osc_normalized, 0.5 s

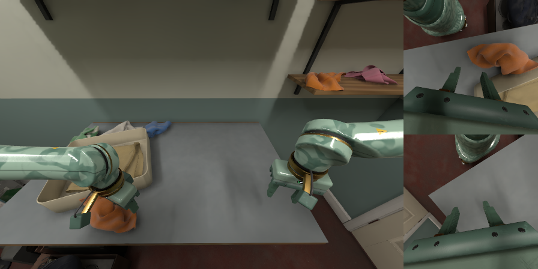R 339 -233 172, 0 0 -100, 28 96 -1, 55. L 333 230 122, 2 2 -100, 39 92 3, 47. Base. Head 0 40. Camera 154 0 556, 77 0 -64, 0 -100 0

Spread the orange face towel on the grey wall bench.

[0.000, 0.000, 0.000, 0.000, 0.000, 0.000, 0.00, -0.135, 0.030, -0.276, 0.019, -0.015, -0.186, 0.15, 0.000, 0.000, 0.000, 0.000, 0.000]
